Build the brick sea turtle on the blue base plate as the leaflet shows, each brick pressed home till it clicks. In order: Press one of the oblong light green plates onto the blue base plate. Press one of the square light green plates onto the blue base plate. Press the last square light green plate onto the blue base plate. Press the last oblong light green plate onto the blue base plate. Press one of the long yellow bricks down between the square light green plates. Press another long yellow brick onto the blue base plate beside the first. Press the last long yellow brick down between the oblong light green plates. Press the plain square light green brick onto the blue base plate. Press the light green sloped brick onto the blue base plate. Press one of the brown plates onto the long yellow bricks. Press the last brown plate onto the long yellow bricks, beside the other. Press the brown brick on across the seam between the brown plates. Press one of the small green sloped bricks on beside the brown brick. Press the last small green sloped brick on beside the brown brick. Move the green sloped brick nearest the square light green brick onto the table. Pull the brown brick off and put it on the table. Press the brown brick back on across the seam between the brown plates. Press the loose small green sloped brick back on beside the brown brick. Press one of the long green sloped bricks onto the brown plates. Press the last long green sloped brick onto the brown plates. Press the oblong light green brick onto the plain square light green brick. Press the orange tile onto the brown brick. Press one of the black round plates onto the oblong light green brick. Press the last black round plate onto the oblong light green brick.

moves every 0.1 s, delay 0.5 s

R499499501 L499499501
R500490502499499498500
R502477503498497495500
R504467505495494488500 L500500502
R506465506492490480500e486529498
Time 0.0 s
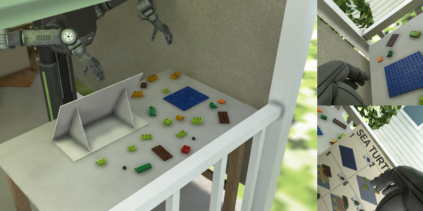C533 R430703622500600500590500456081t513490603i518589604m503590605r489590602l476588586e334663632 L506701713500600500410500544080t513510603i518411604m503410605r489410602l476412586e477650799

R509468508490487474500e480526502
R511471509490485471500e478510509 L499499501
R510482508491486474500
R507497507494490480500
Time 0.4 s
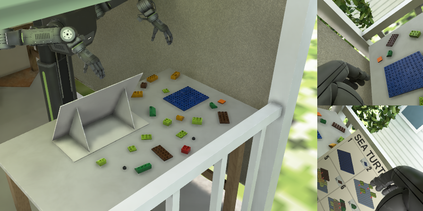C533 R431697623506600498591494459081t513490603i518589604m503590605r489590602l476588586e332663632 L506701713500600500410500544080t513510603i518411604m503410605r489410602l476412586e477650799

R504506504497494487500
R502506503
hold
hold
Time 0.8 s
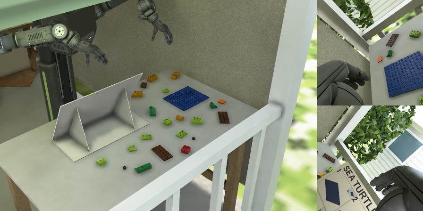C533 R436687625538592490589460477081t513490603i518589604m503590605r489590602l476588586e325669635 L506701713500600500410500544080t513510603i518411604m503410605r489410602l476412586e477650799

hold
hold
hold
R499499502 L499499502
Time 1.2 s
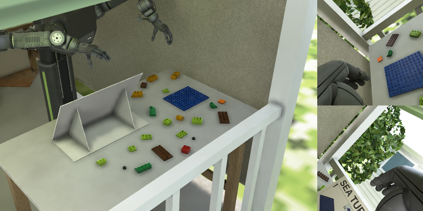C533 R438688625549587490585450482081t513490603i518589604m503590605r489590602l476588586e322668637 L506701713500600500410500544080t513510603i518411604m503410605r489410602l476412586e477650799

R499499503 L499499503
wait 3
R499499501
Lm500501500
Li498500500m500516499r500509501l500502501
Li497500500m500537488r500536496l502520506
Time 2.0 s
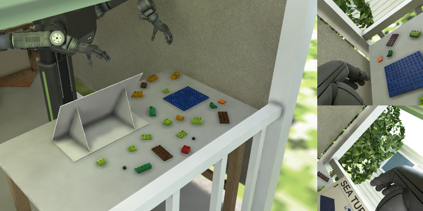C533 R438688626549587490585450482081t513490603i518589604m503590605r489590602l476588586e322668637 L506701713500600500410500544080t513510603i518411604m503410605r489410602l476412586e477650800

Li496500500m501547468r502554473l505545497
Li497500500m502536463r502544457l506552473
Lm501516473r502521462l504533460
Li499500500m501504488l502511468
Lm500501494l500500488
Lm500500496r500500498l501500498
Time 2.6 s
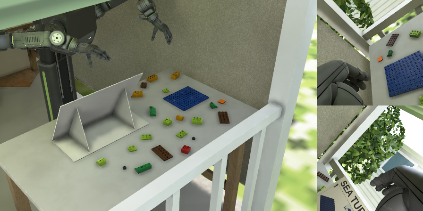C533 R437688626549587490585450482081t513490603i518589604m503590605r489590602l476588586e322667637 L506701713500600500410500544073t513510603i515411604m503438599r489434602l477424590e477650800

Lm500500497r500500498l500500498 B502499497
Ll500499498 B509498490
Lr500500498 B518496481
B526494471
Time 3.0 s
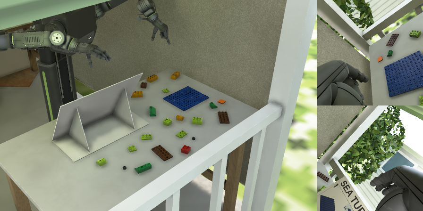C533 R437688626549587490585450482081t513490603i518589604m503590605r489590602l476588586e322667637 L506701713500600500410500544060t513511603i513411604m505463566r491467560l482468553e477650800

B534492462
Lr500499499 B542489454
B548487448
B552486442
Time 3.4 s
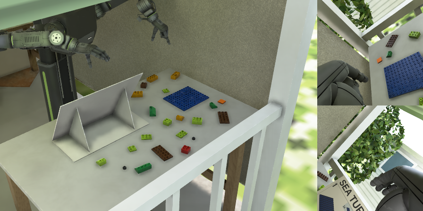C533 R436688624549586489584450481081t513490603i518589604m503590605r489590602l476588586e321668636 L507700710500600500411500546061t513511603i513411604m505463562r491467557l482467551e481650794

B555485438
B557484436
B558484435
B557484435
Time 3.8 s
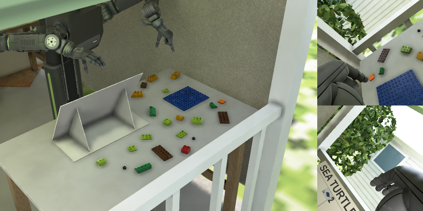C533 R433688606547587483582450471081t513490603i518589604m503590605r489590602l476588586e319668631 L513701683500600500417500556061t513511603i513411604m505463562r491467556l482467550e498650767

B556485438
B552486442
B547487447
B541489454
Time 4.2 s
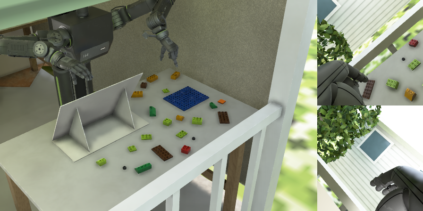C533 R424688582544587476576450458081t513490603i518589604m503590605r489590602l476588586e316668627 L515701646500600500427500569060t513511603i513411604m505463562r492466556l482467550e513650737

B535492462
B527494470
B519495479
B509497489
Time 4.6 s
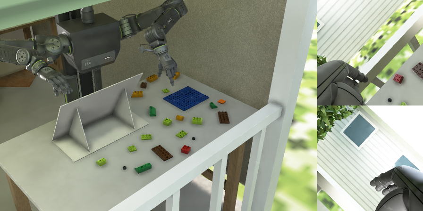C533 R407688556538587468566450443081t513490603i518589604m503590605r489590602l476588586e310667622 L510701599500600500443500582060t513511603i513411604m505463562r492466556l482467550e526650685

hold
hold
hold
hold
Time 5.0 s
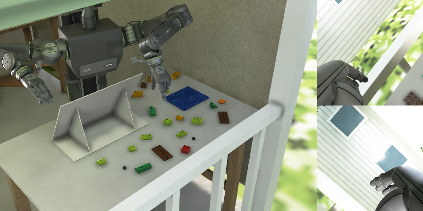C533 R396688543534587464559450437081t513490603i518589604m503590605r489590602l476588586e307667620 L503701575500600500452500588060t513511603i513411604m505463562r492466556l482467550e529650662

hold
hold
hold
hold
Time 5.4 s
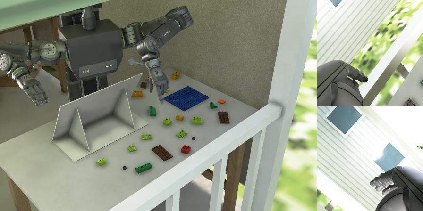C533 R394688543534587463558450436081t513490603i518589604m503590605r489590602l476588586e307667620 L501700574500600500453500588060t513511603i513411604m505463562r492466556l482467550e528650661

hold
hold
L500502502i500501500
L497515506499501502500t500494501i500506501
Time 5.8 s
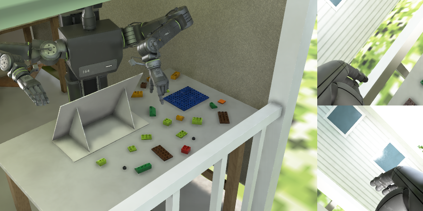C533 R395688542534587464558450436081t513490603i518589604m503590605r489590602l476588586e307668619 L502701573500600500453500588060t513511603i513411604m505463562r492466556l482467550e528650661

L494531511498504504500t500491500i500510498
L492546516496509510500t500489496i500515490
L492554519494515515500t500488489i500513487e527536521
L491557521492518520500t500488487i500510489e529543527
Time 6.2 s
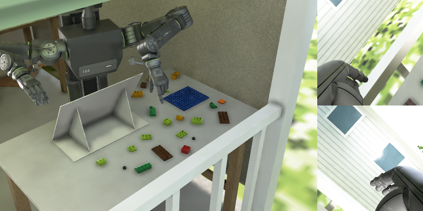C533 R395688543534587463558450436081t513490603i518589604m503590605r489590602l476588586e307668619 L502701573500600500453500588060t513511603i513411604m505463562r492466556l482467550e528650661

L491558522493519521500t500490490i500503495e526545527
L489560522494517519500t500496495i500503499e521546523
L488564522496514516500t500497498e514543515
L486568522t500498500i501505500r500500499l500500499e508545506
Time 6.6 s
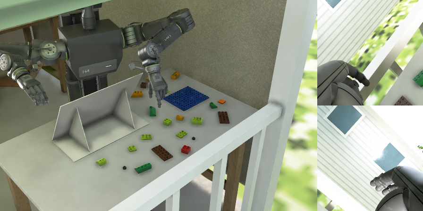C533 R394688543534587463558450436081t513490603i518589604m503590605r489590602l476588586e307668619 L499710576496600498457500590045t513502603i513424602m505463562r492466556l482467550e532655662

L486568522499504505500t500499500i500501500e505546502
L489559518t500499500e502541501
L493546514e500532500
L497527508500499500500r500500501l500500501
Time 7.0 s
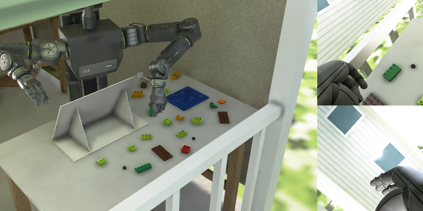C533 R395688543534587463558450436081t513490603i518589604m503590605r489590602l476588586e307667620 L495733584469595494480500598028t513489591i513433591m505463562r492466556l482467550e542674672

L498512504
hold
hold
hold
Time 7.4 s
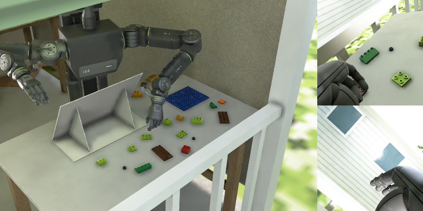C533 R395688543534587463558450436081t513490603i518589604m503590605r489590602l476588586e307668619 L490756590463593495486500599025t513487590i513435591m505463562r492466555l482467550e544688673

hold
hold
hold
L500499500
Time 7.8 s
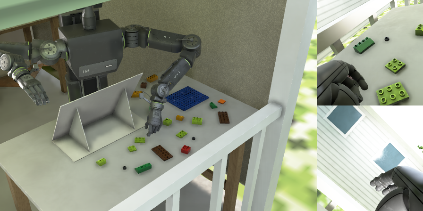C533 R395688543534587463558450436081t513490603i518589604m503590605r489590602l476588586e307667619 L489761592463593495485500599025t513487590i513435591m505463562r492466556l482467550e543690673

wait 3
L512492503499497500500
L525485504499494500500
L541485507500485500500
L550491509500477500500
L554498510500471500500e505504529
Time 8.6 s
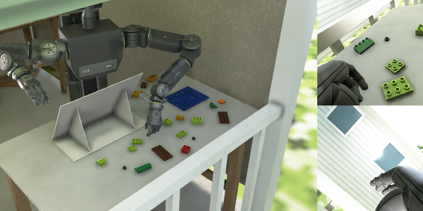C533 R395688543534587463558450436081t513490603i518589604m503590605r489590602l476588586e307667619 L489761591463593495485500599025t513487590i513435591m505463562r492466556l482467550e543690673

L554501509500469500500
L555503509500468500500
L554504509500469500500
L547508508499475499500
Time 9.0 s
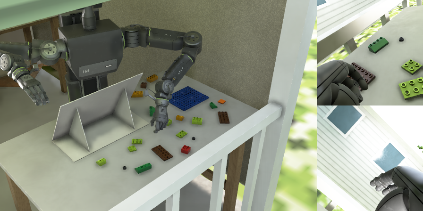C533 R395688543534587463558450436081t513490603i518589604m503590605r489590602l476588586e307667620 L501757593464593489470500595025t513487590i513435591m505463562r492466556l482467550e546689681

L536511506499483499500
L521509504500491499500
L509505502500496500500
hold
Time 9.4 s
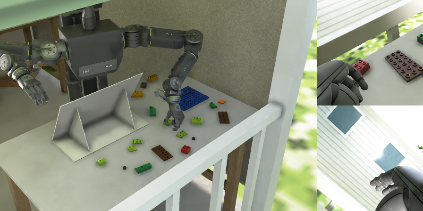C533 R395688543534587463558450436081t513490603i518589604m503590605r489590602l476588586e307668619 L521757595471593476436500577025t513487590i513435591m505463562r492466556l482467550e547691690

hold
hold
hold
L497502501
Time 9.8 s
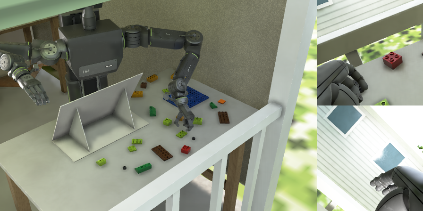C533 R395688543534587463558450436081t513490603i518589604m503590605r489590602l476588586e307668619 L530760597475593472425500567025t513487590i513435591m505463562r492466556l482467550e547693692

L495505502500499500500
L495515502
L497523502e499507493
L499523501
L500517501
L500509501
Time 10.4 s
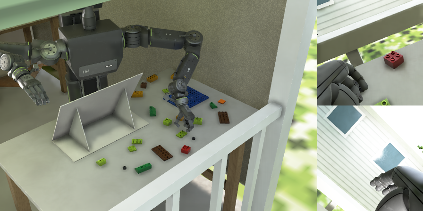C533 R395688543534587463558450436081t513490603i518589604m503590605r489590602l476588586e307668619 L530761597475593471425500566025t513487590i513435591m505463562r492466556l482467550e546693692

hold
hold
hold
Lt501496500i501505500
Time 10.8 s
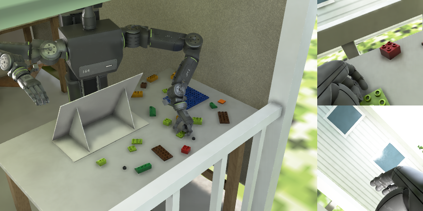C533 R395688543534587463558450436081t513490603i518589604m503590605r489590602l476588586e307667619 L529769597475593471425500566025t513487590i513435591m505463562r492466556l482467550e546696689

hold
hold
Li500505500
Lt500498500i500505500
Li500502500
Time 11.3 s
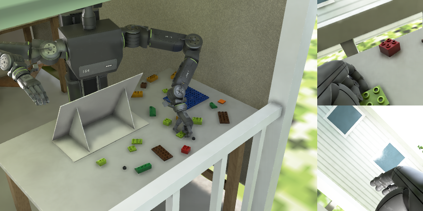C533 R395688543534587463558450436081t513490603i518589604m503590605r489590602l476588586e307667619 L529769597475593471425500566025t513487590i513435591m505463562r492466556l482467550e546696689

Lt499500500
Lt500496499i501505498m500500499r500500498l501500498
Lt500492498i501509497m500500497
Lt500491497i501510496r500500497
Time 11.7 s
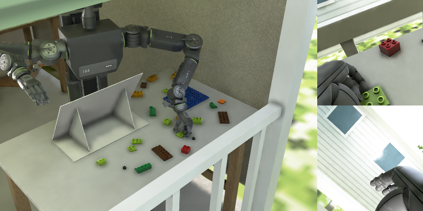C533 R395688543534587463558450436081t513490603i518589604m503590605r489590602l476588586e307667619 L529769597475593471425500566018t514483590i514440591m505463562r492466556l482467550e546696689

Lt501490497i502511496m500500497l501500498
Lm500500497r500500498
Lt500490497r500500498l500500498
Lm500500497r500500498l500500498
hold
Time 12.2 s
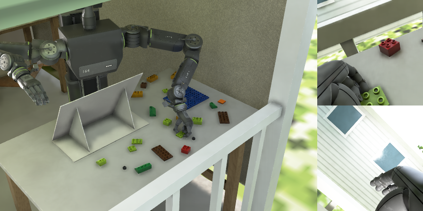C533 R395688543534587463558450436081t513490603i518589604m503590605r489590602l476588586e307667619 L529769597475593471425500566016t514482590i514442591m505463559r492466554l482467549e546696689

Lm500500498r500500498l500500498
L500491501500501500500m500500498r500500498
L500475501500503500500
L495459509500507500500t500492497i501510496m500499498r500499498l500499498
L486452522500512500500t500495498i501506498
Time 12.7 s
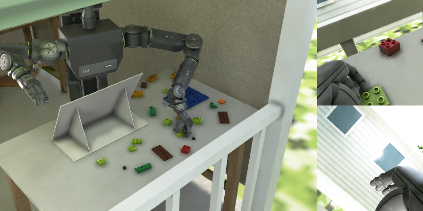C533 R395688543534587463558450436081t513490603i518589604m503590605r489590602l476588586e307668619 L529769597475593471425500566016t515481590i514442591m505463555r492467551l482467546e546696689

L476459537500518500500t500494498i501507498
L468473548500522500500t500493497i501508497r500499499l500499499
L465486553500525500500t500492497i501510497
L463494554500527500500t501491497i502511496
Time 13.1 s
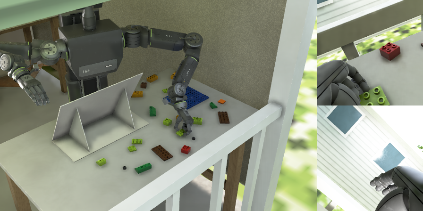C533 R395688543534587463558450436081t513490603i518589604m503590605r489590602l476588586e307668619 L529765597475593472426500567016t514481591i514442591m505463553r492467549l482467545e546695690

L464497554500528501500t501490497r499499499
L464499553500528501500t501490496
L468499554501529501500
L473500555501529501500e476502548
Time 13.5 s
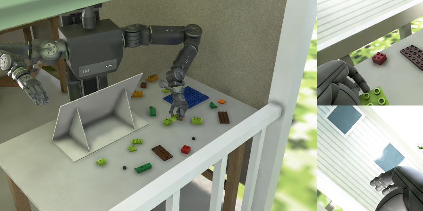C533 R395688543534587463558450436081t513490603i518589604m503590605r489590602l476588586e307667619 L521752610470593478442501581016t514481591i514442591m505462552r492465548l482465543e546689704

L484500557501530501500e473501549
L496501557500530501500e469503547
L510501556500530501500
L522502554500530501500
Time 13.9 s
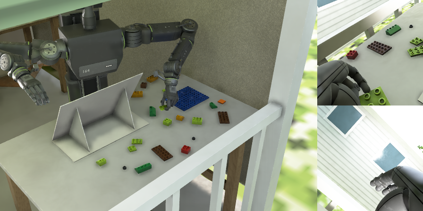C533 R395688543534587463558450436081t513490603i518589604m503590605r489590602l476588586e307668619 L507751632464593490476501597016t515481591i515442592m505462552r491464547l482465542e540689727

L531502551500530501500
L536502550500529501500
L539502550500528501500e492504507
L541503552501527501500e497499503
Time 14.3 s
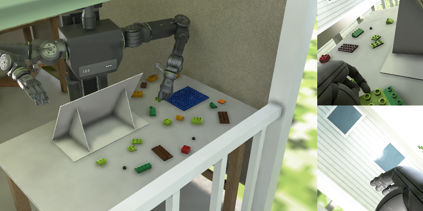C533 R395688543534587463558450436081t513490603i518589604m503590605r489590602l476588586e307668619 L504751652464593504511500599016t515481591i515442592m505462552r491464547l481465542e529690744

L542507552501526500500e504490497
Re500500500 L542514552501524500500e510479490
L535521543501520500500e515480484
L522527528501515500500e517486481
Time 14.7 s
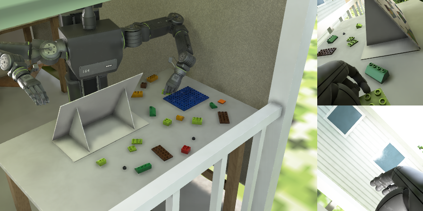C533 R395688543534587463558450436081t513490603i518589604m503590605r489590602l476588586e307668619 L514752668466593514540501592016t515481591i515442592m505462552r491464547l481465542e524690750

L510525513501509499500e513496486
L504517505501505499500
L501508502
Lt499492497i501509496r500499500
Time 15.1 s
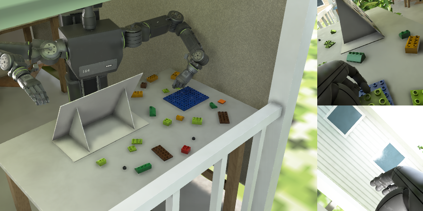C533 R395688543534587463558450436081t513490603i518589604m503590605r489590602l476588586e307668619 L531756688472593524567501574016t515481591i515442592m505462552r491464547l481465542e525685749

Lt499495498i500506498
Lt499496498i500505498
Lm500500501l500500501
hold
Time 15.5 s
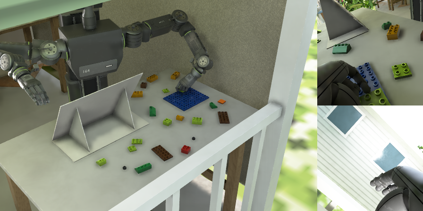C533 R395688543534587463558450436081t513490603i518589604m503590605r489590602l476588586e307668619 L533763691474593527574501568016t515481591i515442592m505462552r491464547l481465542e529685745

L499500501502500503500
L498501501506502508500
L498502501507503510500
L499503500505502508500
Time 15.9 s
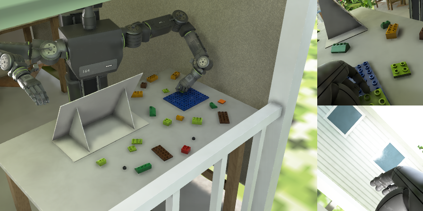C533 R395688543534587463558450436081t513490603i518589604m503590605r489590602l476588586e307668619 L533763691474593527574500568016t514481591i514442592m505462553r491464547l481465543e529685745

L499503500
L499504501
L499504502
L500503502
L500502501
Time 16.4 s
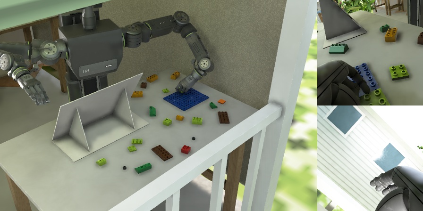C533 R395688543534587463558450436081t513490603i518589604m503590605r489590602l476588586e307668619 L533764692467588533575503566016t514481591i514442592m505462553r491464547l481465543e532686740

L499501501
L498500500
L498500499i501506498l501500500
L499500499
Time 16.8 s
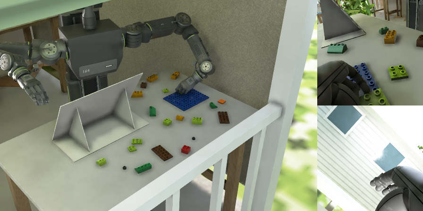C533 R395688543534587463558450436081t513490603i518589604m503590605r489590602l476588586e307668619 L533765692465587534575504566016t514481591i514442592m505462553r491464547l481465543e533686739

L501500499
L501501500
L500502501
L499503502
